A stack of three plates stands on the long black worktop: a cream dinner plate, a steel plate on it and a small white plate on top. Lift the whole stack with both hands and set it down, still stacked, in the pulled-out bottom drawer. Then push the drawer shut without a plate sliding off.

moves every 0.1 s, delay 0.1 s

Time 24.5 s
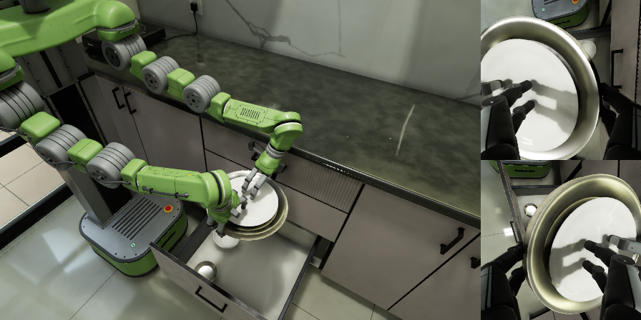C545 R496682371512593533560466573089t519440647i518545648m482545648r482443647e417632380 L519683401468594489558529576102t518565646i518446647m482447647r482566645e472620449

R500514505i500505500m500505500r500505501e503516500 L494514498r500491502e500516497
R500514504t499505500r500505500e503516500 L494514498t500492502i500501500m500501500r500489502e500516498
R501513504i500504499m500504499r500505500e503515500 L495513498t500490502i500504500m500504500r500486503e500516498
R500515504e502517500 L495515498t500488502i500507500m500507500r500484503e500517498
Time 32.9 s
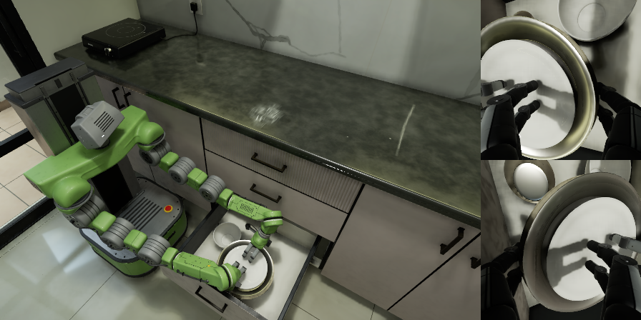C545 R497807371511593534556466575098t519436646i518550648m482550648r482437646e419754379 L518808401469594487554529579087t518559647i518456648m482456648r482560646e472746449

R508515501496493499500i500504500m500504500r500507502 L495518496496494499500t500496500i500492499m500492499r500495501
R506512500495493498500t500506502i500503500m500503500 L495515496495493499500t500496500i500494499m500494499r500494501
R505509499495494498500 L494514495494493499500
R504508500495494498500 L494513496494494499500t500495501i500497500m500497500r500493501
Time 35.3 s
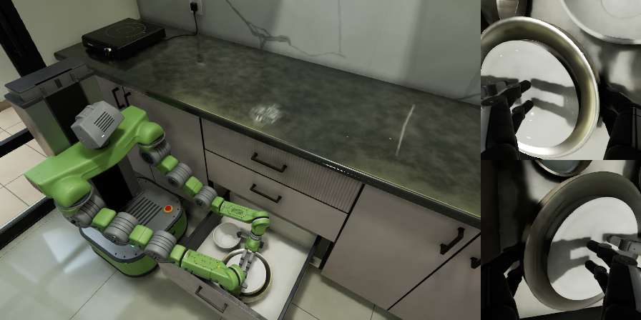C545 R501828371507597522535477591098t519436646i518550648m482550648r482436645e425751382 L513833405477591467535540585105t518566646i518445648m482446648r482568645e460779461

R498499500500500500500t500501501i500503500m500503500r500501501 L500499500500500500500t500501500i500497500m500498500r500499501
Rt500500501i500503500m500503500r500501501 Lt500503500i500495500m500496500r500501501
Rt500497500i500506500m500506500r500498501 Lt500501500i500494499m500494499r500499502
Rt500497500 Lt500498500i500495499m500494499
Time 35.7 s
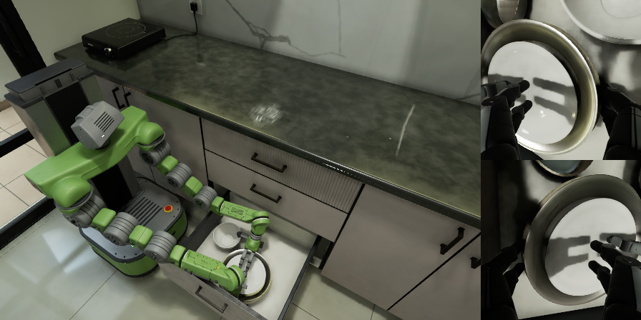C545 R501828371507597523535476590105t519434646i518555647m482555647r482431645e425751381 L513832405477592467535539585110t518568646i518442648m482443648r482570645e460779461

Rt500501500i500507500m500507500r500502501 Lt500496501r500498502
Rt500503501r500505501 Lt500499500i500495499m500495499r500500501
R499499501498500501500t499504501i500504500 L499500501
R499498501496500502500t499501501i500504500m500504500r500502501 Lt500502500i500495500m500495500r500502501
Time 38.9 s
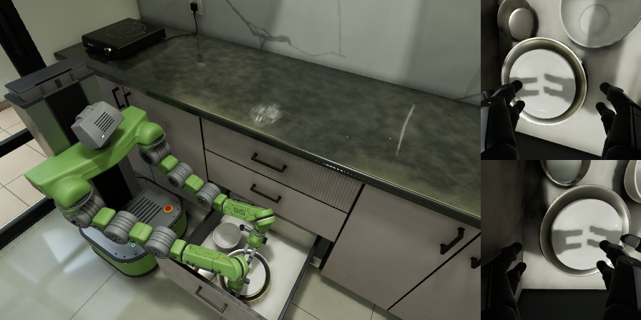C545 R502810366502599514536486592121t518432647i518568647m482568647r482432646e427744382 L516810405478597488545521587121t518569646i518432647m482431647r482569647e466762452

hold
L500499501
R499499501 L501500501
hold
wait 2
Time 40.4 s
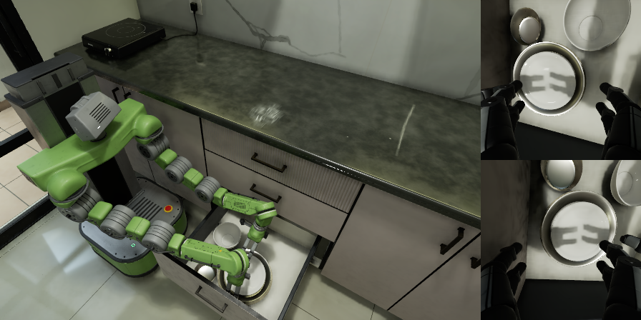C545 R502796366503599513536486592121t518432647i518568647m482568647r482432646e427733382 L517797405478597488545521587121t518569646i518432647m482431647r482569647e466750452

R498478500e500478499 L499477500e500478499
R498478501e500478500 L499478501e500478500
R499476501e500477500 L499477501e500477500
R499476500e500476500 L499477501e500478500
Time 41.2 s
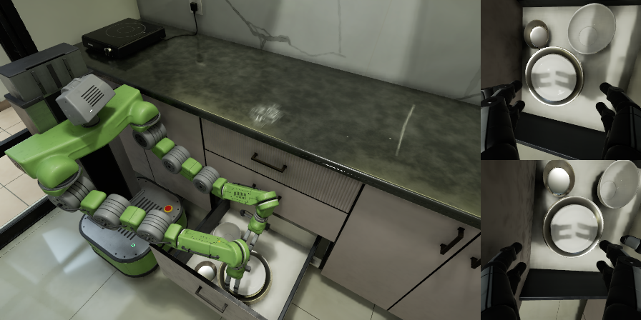C545 R502779366502599514536486592121t518432647i518568647m482568647r482432646e427715382 L517780405478597488545521587121t518569646i518432647m482431647r482569647e466732452

R498490501e500485500 L499489501e500486500
Re499491499
hold
hold
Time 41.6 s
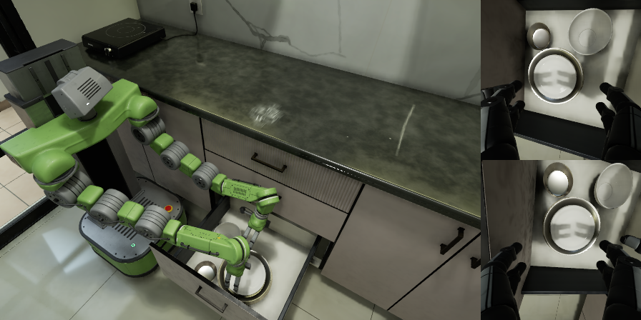C545 R502774366502599514536486592121t518432647i518568647m482568647r482432646e427709382 L517775405478597488545521587121t518569646i518432647m482431647r482569647e466727452

hold
hold
R497489500 L499495499
R494479498500500499500 L499491498
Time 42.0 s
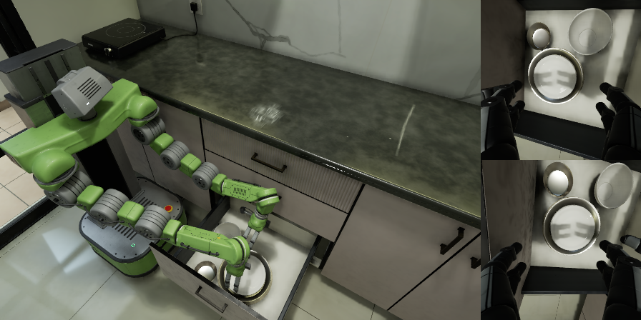C545 R502774366502599514536486592121t518432647i518568647m482568647r482432646e427709382 L517775405477597488545521587121t518569646i518432647m482431647r482569647e466727452

R486468493501501498500 L499484496500501500500
R474465487502502496500 L499479495
R460469479502503494500 L499475494500501500500
R449479474503503493500 L499475494500501500500
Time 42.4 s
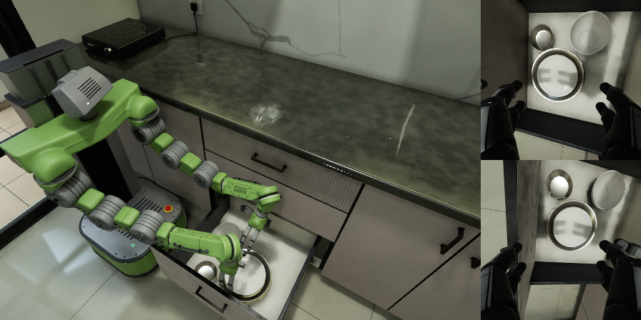C545 R497764363506599514537485592121t518432647i518568647m482568647r482432646e422714381 L517770403477597488546521586121t518569646i518432647m482431647r482569647e467723451

R442491470504503492500 L499475494
R438501469504504492500 L500476494500501499500
R437511471504504492500 L500478495500501500500
R438516473504504492500 L500478495500501500500
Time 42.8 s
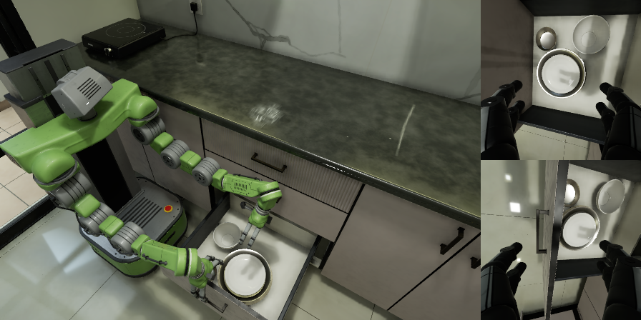C545 R472759351521596518540475588121t518432647i518568647m482568647r482432646e402728377 L517760400478597489547521586121t518569646i518432647m482431647r482569647e468716449

R439522476505504493500 L499478495500501500500
R440527480504504493500 L499478495
R442534487504503494500e453531512 L499477495500501500500
R445540494503503495500 L499476494500501500500
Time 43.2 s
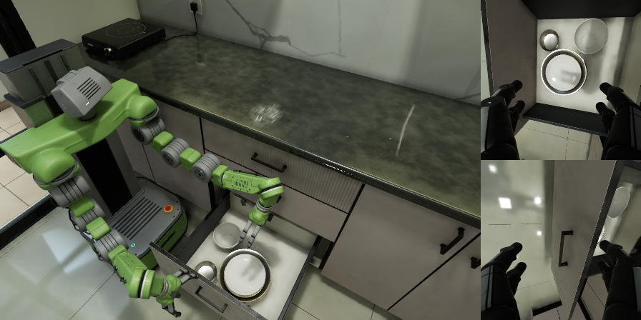C545 R448768342533592521541466585121t518432647i518568647m482568647r482432646e381742377 L518751398477597489548521585121t518569646i518432647m482431647r482569647e469708447

R456540505503502496500 L499476494500501500500
R469537514502501498500 L500479495500501500500
R483528517 L500483497
R492519515 L500488498
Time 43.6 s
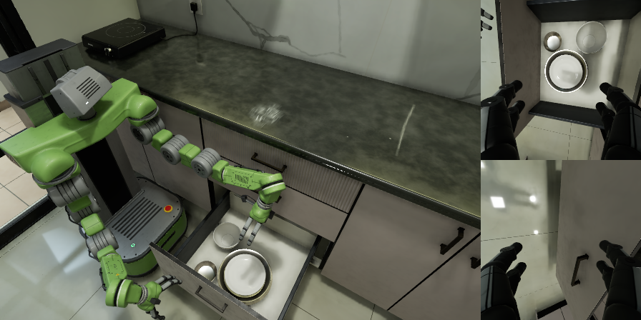C545 R432784345539589523541461582121t518432647i518568647m482568647r482432646e366754386 L518742395477597490549521585121t518569646i518432647m482431647r482569647e470698445

R497509510
hold
R500500501
hold
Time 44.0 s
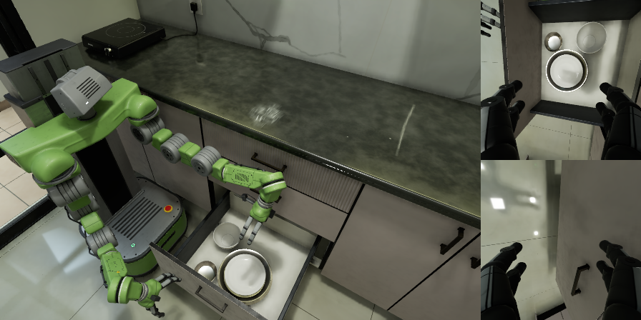C545 R431787348538589523541461582121t518432647i518568647m482568647r482432646e363757390 L518740395477597490549521584121t518569646i518432647m482431647r482569647e470695444

hold
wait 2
R501499501 L498499502
hold
hold
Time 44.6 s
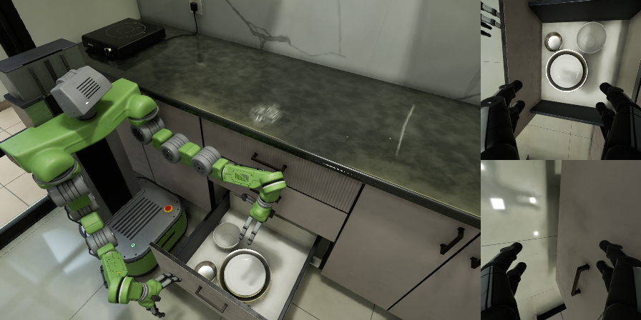C545 R431787348538589524541461582121t518432647i518568647m482568647r482432646e363757390 L518740395477597489549521584121t518569646i518432647m482431647r482569647e470695445

hold
R503499505
R506499510
R507499513500501500500
R507499514 L499499501
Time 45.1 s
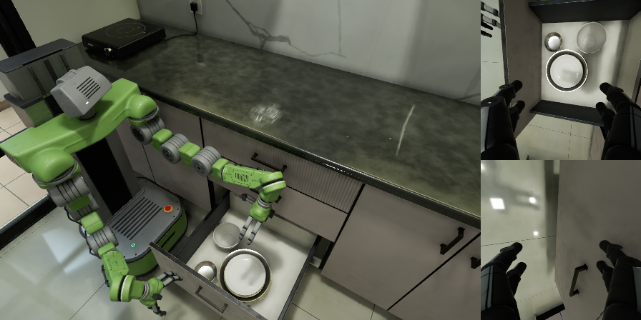C545 R433787350538589524541461582121t518432647i518568647m482568647r482432646e363757391 L518740395477597490549521584121t518569646i518432647m482431647r482569647e470696445

R508499514
R509499515
R510499517
R512500522
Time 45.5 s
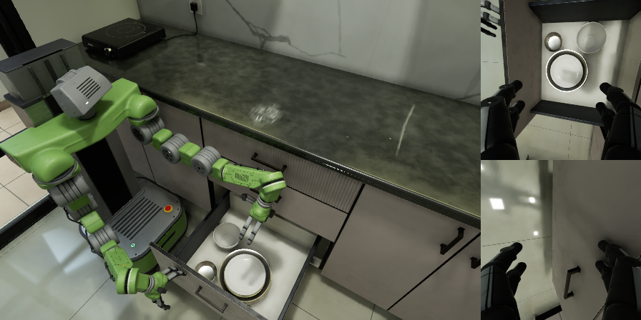C545 R436787355538589523542461582117t518432647i518565647m482565647r482432646e363759393 L518740395477597490549521584121t518569646i518432647m482431647r482569647e470695445

R516501527i500505499m500504499
R519500532i500505498m500505498 L499499501
R523500537i500506498m500506498
R525500541i500507498
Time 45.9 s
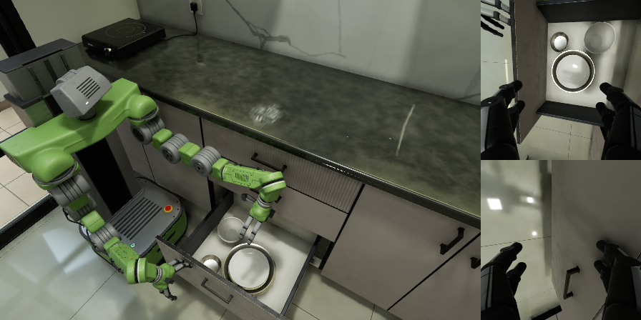C545 R442787365538589523542461582116t518432647i518564648m482565647r482432646e363760396 L518740395477597490549521585121t518569646i518432647m482431647r482569647e470695445

R526500543i500508498m500507498
R527499543i500508498m500507498
R527499543
R526499543i500507498m500506499 L499499502
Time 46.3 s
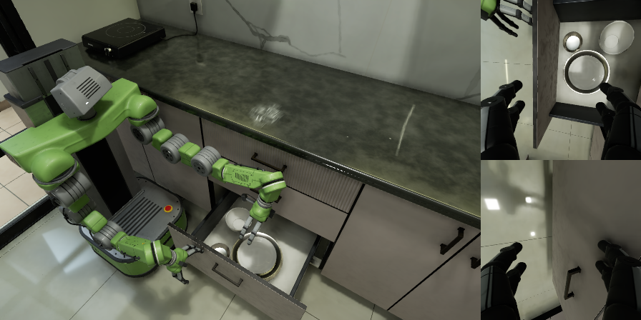C545 R452787381538590523542461582119t518432647i518566647m482567647r482432646e366762399 L518740395477597490549521585121t518569646i518432647m482431647r482569647e470695445

R526499543
R526499543m500505499
R526499542i500506498
R525499542
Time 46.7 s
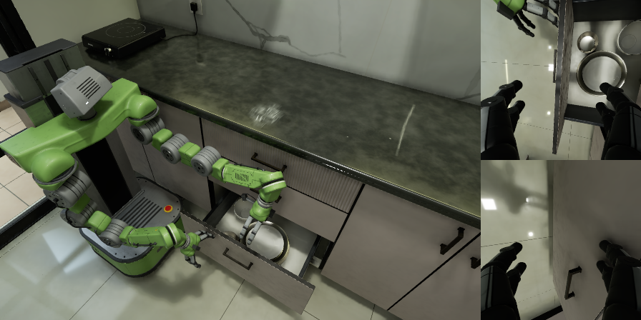C545 R463788398538590523542461582121t518432647i518568647m482569647r482432646e371762402 L518740395477597490549521584121t518569646i518432647m482431647r482569647e470695445

R525499542i500505498
R525499542
R526499542i500504498
R526499541m500503498
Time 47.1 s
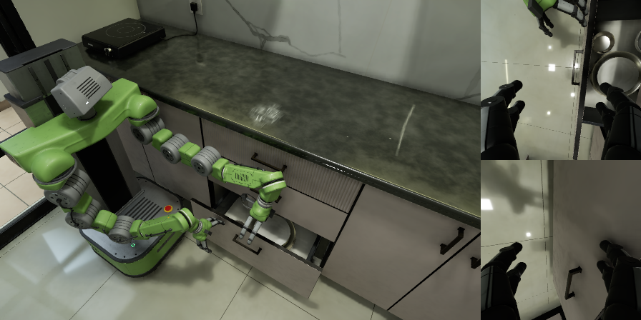C545 R474788415538590523542461582121t518432647i518569646m482569647r482432646e379761406 L518740395477597490549521584121t518569646i518432647m482431647r482569647e470695445

R524499539
R522499536i500503499
R519499532m500502499
R516499527m500501500
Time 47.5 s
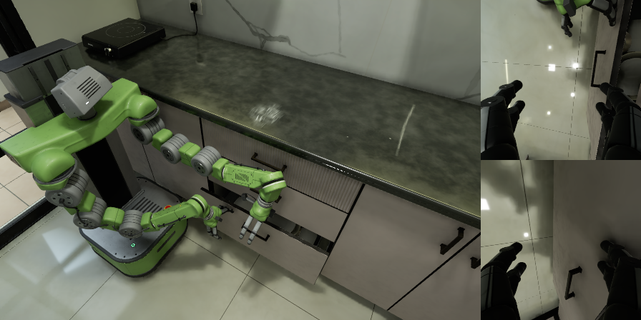C545 R483788429538590523542461582122t518432647i518570646m482570646r482432646e388758411 L518740395477597490549521584121t518569646i518432647m482431647r482569647e470695445

R513499521i500502500m500500501
R511499517i500501500m500499501
R508499513m500498501
R506499510i500498501
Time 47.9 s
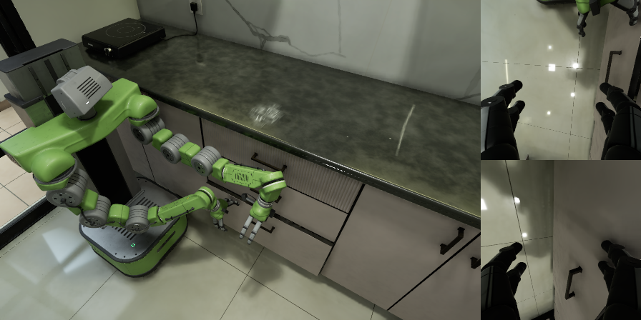C545 R490788441538590523542461582123t518432647i518571646m482571646r482432646e394755415 L518740395477597489549521584121t518569646i518432647m482431647r482569647e470695445

R504499508i500497501m500498500
R504499507
R503499506m500499500
R503499505
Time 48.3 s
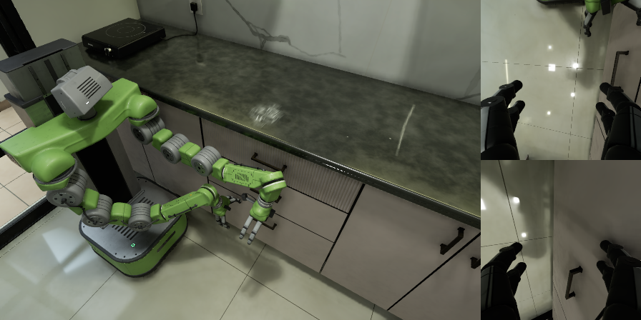C545 R493788444538590523542461582121t518432647i518569646m482568646r482432646e396754417 L518740395477597489549521584121t518569646i518432647m482431647r482569647e470695445

hold
hold
Ri500504499m500504499
Ri500505498 L499499500
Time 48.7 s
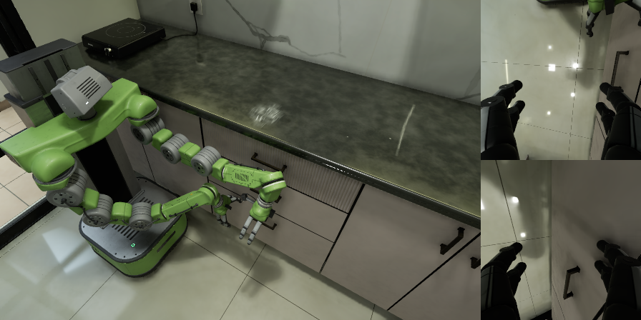C545 R493787445538589524542460582117t518432647i518565647m482565647r482432646e397753417 L518740395477597489549521584121t518569646i518432647m482431647r482569647e470695445

Rm500505499
Ri500506498
R499500500i500507498m500506499 L498500500
R496500495m500507498 L496500498
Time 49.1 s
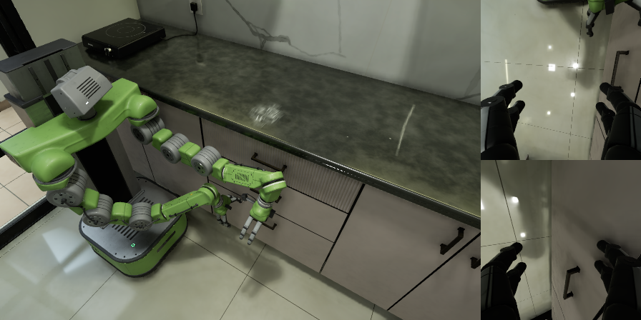C545 R493787445539589524542460582117t518432647i518565647m482565647r482432646e396753417 L518740395477597489549521584121t518569646i518432647m482431647r482569647e470695444

R491499488i500507498 L493499494
R485497477i500504499m500504499e495504496 L489499489e494498494
R480495468i500499501m500499501e493505493 L486499484e493495492
R476491462i500497501m500497501e492505491 L484499481e492495490
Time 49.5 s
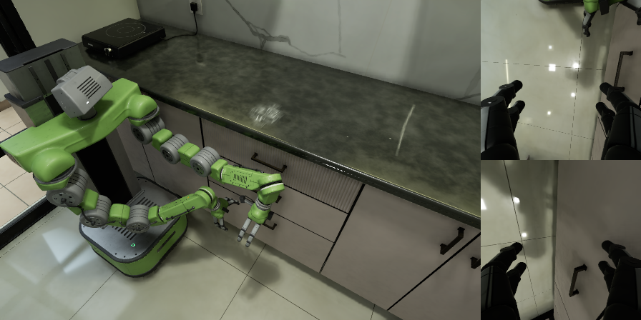C545 R489787439538590523542461582124t518432647i518572645m482572646r482432646e394755415 L515740392477597490549521584121t518569646i518432647m482431647r482569647e469695443

R474489459e490506491 L484498480e492498489
R475487462e492505491 L484499481e493500490
R479487468 L487499484
R485490478i500499500 L490499489
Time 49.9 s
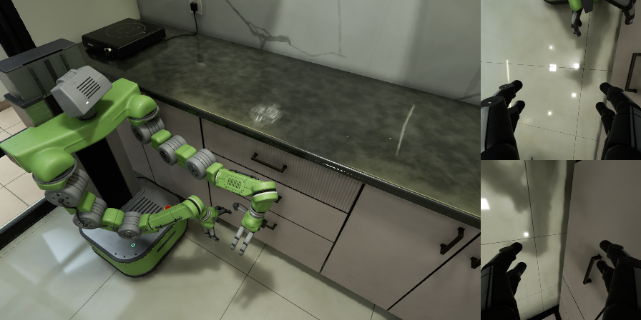C545 R480782424538589523542461582121t518432647i518569646m482568647r482432646e387759409 L509740384477597490549521584121t518569646i518432647m482431647r482569647e466694439

R490492485 L493499494
R495496492 L496499497
hold
L499499501
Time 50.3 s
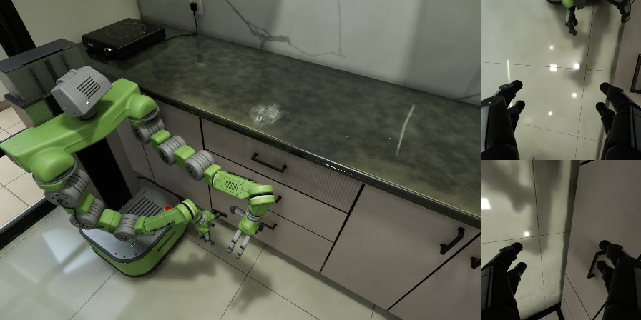C545 R476780418539589523542460582120t518432647i518568646m482568647r482432646e384760407 L507740381477597490549521585121t518569646i518432647m482431647r482569647e464694437

hold
hold
hold
hold
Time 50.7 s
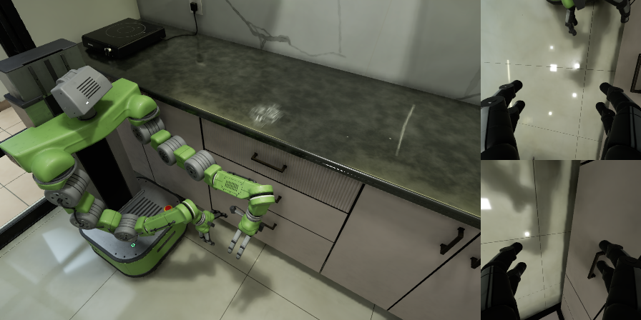C545 R476780418538589523542461582120t518432647i518568646m482568647r482432646e384759407 L507740381477597490549521584121t518569646i518432647m482431647r482569647e464694437

hold
hold
hold
hold
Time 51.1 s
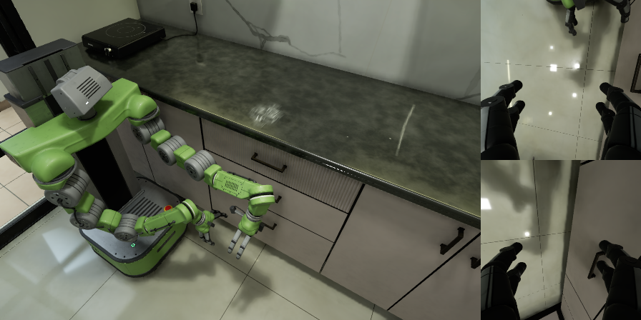C545 R476780418538589523542461582120t518432647i518568646m482568647r482432646e384759407 L507740381477597490549521584121t518569646i518432647m482431647r482569647e464694437

hold
hold
hold
hold
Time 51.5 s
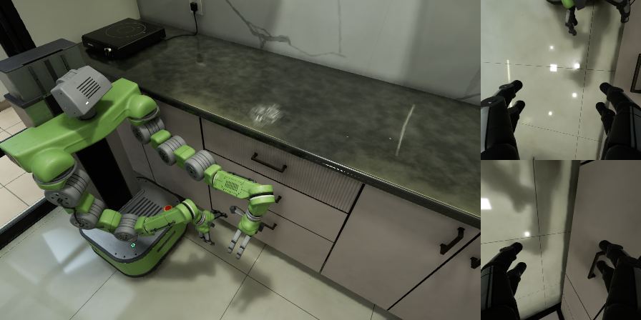C545 R476780418538589523542461582120t518432647i518568646m482568647r482432646e384759407 L507740381477597490549521584121t518569646i518432647m482431647r482569647e464694437

done
